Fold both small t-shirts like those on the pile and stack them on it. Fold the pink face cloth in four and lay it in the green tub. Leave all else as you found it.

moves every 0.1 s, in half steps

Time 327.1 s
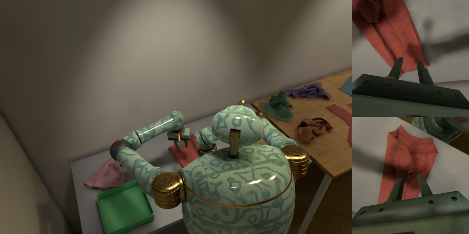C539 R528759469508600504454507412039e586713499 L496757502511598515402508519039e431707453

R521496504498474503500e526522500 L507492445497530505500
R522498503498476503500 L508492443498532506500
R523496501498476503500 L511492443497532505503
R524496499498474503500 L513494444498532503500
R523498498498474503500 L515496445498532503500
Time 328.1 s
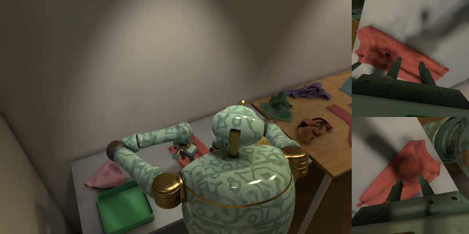C539 R539758468500600502499502400042e600723498 L503756474509599507428502569045e428705450

R520500492498474503500e527502499 L522502452499532504500
R518500490498474503503 L521502454499532504500
R518500490498476503500 L521502457498532506500
R517502489498478503500 L522504459497532505500
R515502491498482503500 L523506465498532503500
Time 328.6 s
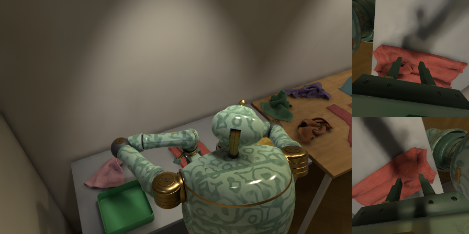C539 R544758466497600499520500402045e607725496 L508757463507600503451500587045e432705454

R513500492 L521506468498530503500e524514518
R513500492 L520508470499532504503
R513502492500500500503 L522508474499532504500
R512502493 L520508480499530504500
R508500496 L513504487498518503500
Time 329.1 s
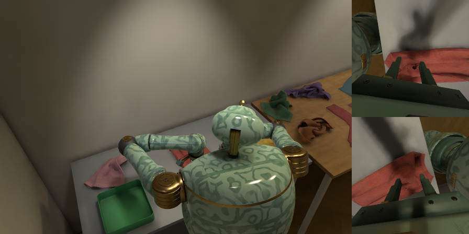C539 R547759464496600499523500403048e610727496 L513759456504600501476500597048e438707459

hold
L500500500500500500500
hold
hold
hold
B499497504
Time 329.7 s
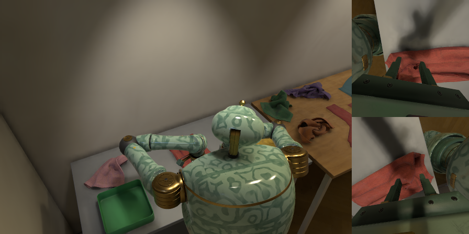C539 R547759464496600499523500403048e610727496 L514759456503600501477500597048e439708460

B497488515
B495476532
L504498498 B493465547
B492457557
B491453561
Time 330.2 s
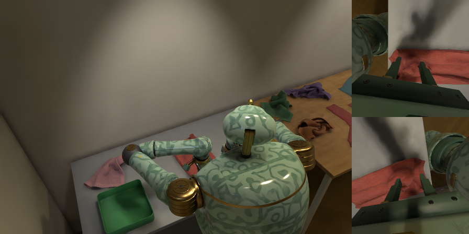C539 R552759464496600498537500407048e610727504 L520759451503600501463500593048e445708446

B491455560
B492460553
B494470541
B496481525
hold
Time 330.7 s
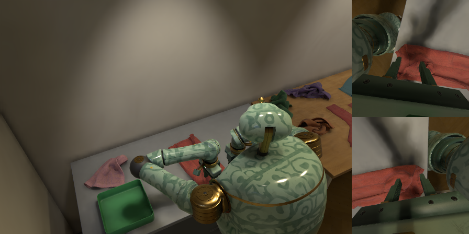C539 R557759465497600498550500414048e608727514 L527759448503600502449500586048e455707429

hold
hold
hold
hold
R498522492499500502500 L505522496501500498500
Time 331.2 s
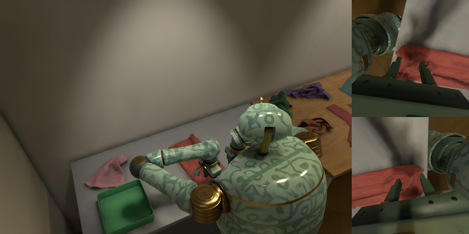C539 R556759465496600498550500414048e608727514 L527759448503600502450500586048e455707429

R497546483498500503497 L508548491502500497500
R499560480498500503500 L510560488502502497500
R498558482499500504500e520572463 L509558489502502497500
R499556487 L506556494
R499556494499500502500 L502556497
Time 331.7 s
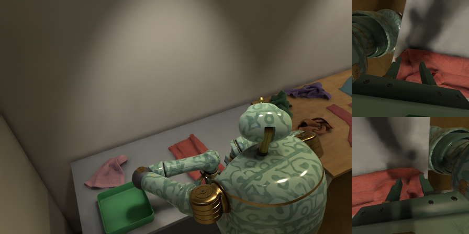C539 R556774461494600497550500414045e612742506 L529774446506600503450500587048e456721426

R500554500 L501554498e505554477
R500550500 L500552500
R501536498 L498536499
R500516500 L498516499500500500497
R499504502 L499504502500500500496
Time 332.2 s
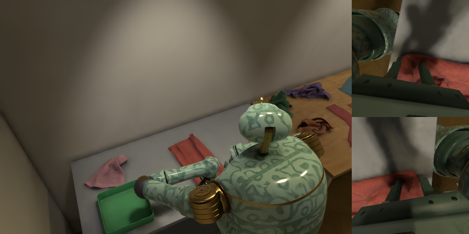C539 R556783461494600497550500414045e617752499 L529783446506600503450500587044e457730421

R498506503500500500494 L497504505500500500495
R497504505 L497502505
R497504505498502499494 L496502507500500500493
R496504507 L496504507
R496504507498500499494 L496504507498498499494
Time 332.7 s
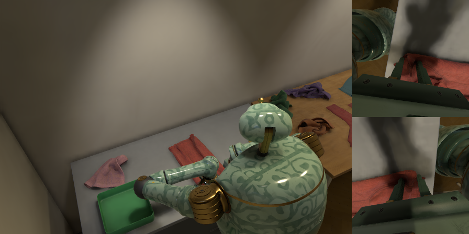C539 R555783463494600497550500413027e617751499 L528783447506600504451499587027e456730421

R496504507 L496502507
R497504505500500500493 L496502507500500500493
R496504507e504510491 L496504507
R497504505500500500494e504510491 L497504505500500500494
R497504505e503506495 L496504507
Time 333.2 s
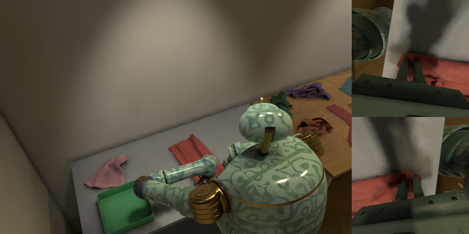C539 R554783464494600497550501413014e617752499 L527783449506600504450499587014e456730421

R497504505498500499494e503504499 L496504507498500499494
R496504507 L496504507
R496504507 L497504505
L497504505
hold
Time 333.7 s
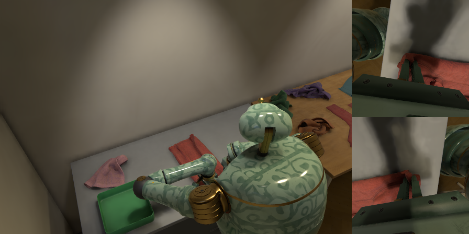C539 R553783465494600496550500413009e617752499 L527783450506600503450500587008e456729421

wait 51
R501502503 L499500502
R502486501 L499484502
R502470501 L502468501
R500474500500500500495 L502472501500500500495
hold
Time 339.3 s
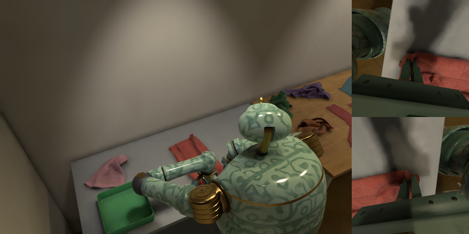C539 R553779466494600497550500413005e615748502 L526779450506600503450500587004e455726423

hold
R500498500
hold
hold
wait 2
R500484500498500499500 L501484498498500499500
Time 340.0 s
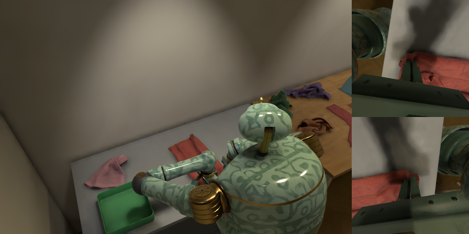C539 R553778466494600496550500413004e615748502 L526778450506600503450501587004e455726423

R500470500497500498500 L500468500497500498500
R500460500495500497500 L500458500495500497500
R501456498493500496500e483464522 L500456500493500496500
R500452500493500496500 L500454500493500496500
R500452500493500496500 L500452500494500498500
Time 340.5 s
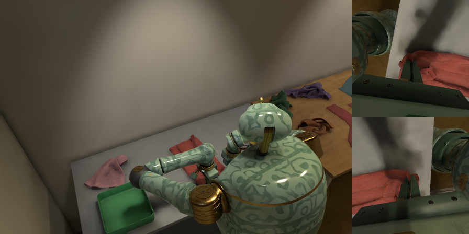C539 R553767466497600491550494413004e611739508 L526767450509600498450506587004e454717425

R500450500495500497500 L500448500494500498500e498464511
R499448502495500497500 L502446501495500497500
R498446503495500497500 L498446503495500497500
R497444508493500496500e488454518 L497444505495500497500
R496446509493500496500 L496446509493500496500
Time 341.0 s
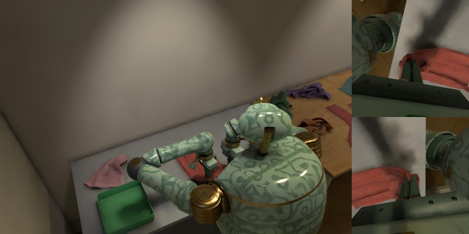C539 R553753467500599486549488414004e607725514 L526753451512599494450511586004e453707427

R493450514495500497500 L493448514493500496500
R489454517495500497500 L489452517495500497500
R489456521495500497500 L487456520495500497500
R486462525495500497500e501456510 L486462525495500497500
R484468528495500497500e500462507 L484468528494500498500
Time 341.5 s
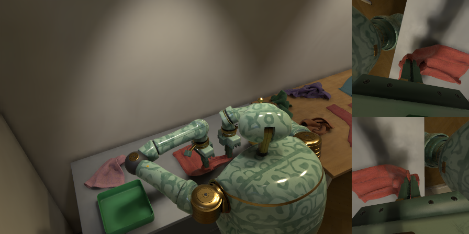C539 R549742472503598482549483415004e606714517 L523742457515598489451517585004e452698427

R484476528494500498500e502476504 L484476528494500498500
R485482526494500498500 L485482526495500497500
R492490516 L490490515
R497496505
hold
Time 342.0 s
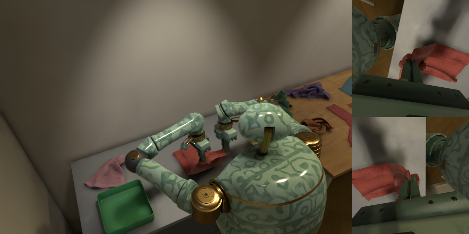C539 R547739477504598478549479415004e606710518 L520739461516598486451521585004e453695427

hold
hold
hold
R492500512497500498500 L494500513497500498500
R484500528492500495500 L485500526492500495500
R478502538490500493500e494488501 L479504536489500495500
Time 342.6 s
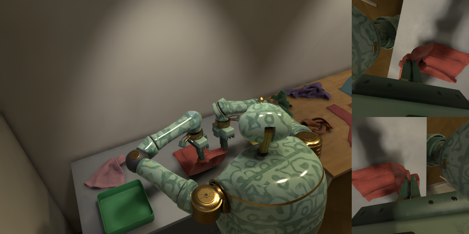C539 R545739480506596475548475416004e606710518 L518739465519597482452525584004e453696428

R476506540492500495500e493488500 L475506541491500496500
R475508541493500496500e489498498 L474508543492500495500
R475512546492500495500e485504497 L473512545492500495500
R473518549492500495500e483498496 L471518548493500496500
R470522552491500496500e479496496 L472522551493500496500
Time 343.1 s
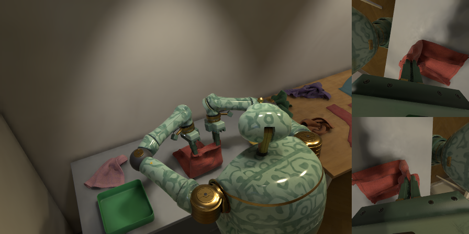C539 R538742493511594467547466419004e602709517 L511742477523594474453534582004e456699432

R470526550492500497500 L471526548492500497500
R470532550493500496500 L471532548491500496500
R470536550495500497500 L470536550493500496500
R474538547497500498500 L473540549497500498500
R476542544498500499500 L473542545
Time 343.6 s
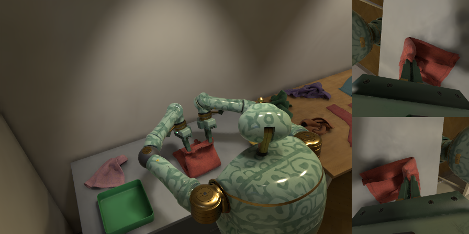C539 R530751506514591461546459421004e594711514 L504752490526591468455541579004e463704439

R475546541 L475544541
R475548538 L478546538
R476548537 L480548537500500500500
R480546535 L483548534
R483544530 L483546530
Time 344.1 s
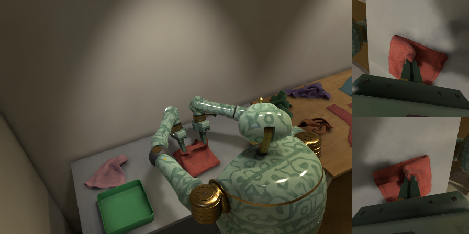C539 R525764516515591460546458421004e584716509 L498764500527591467455542579004e473710445

R485542523 L485542526
R486542522 L487542523
R488540518 L490540519
R490534515 L490534515
R495520508 L495518508
